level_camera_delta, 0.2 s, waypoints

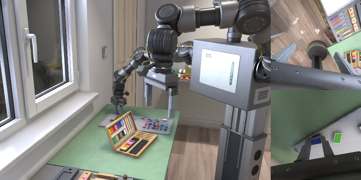R -110 733 1831, 0 100 0, 84 0 -54, 30. L 81 298 796, 0 100 0, -53 0 85, 110. Base. Camera 756, 1 29 96, 100 -2 0

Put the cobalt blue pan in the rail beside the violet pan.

R501488499500501500498 L501500500
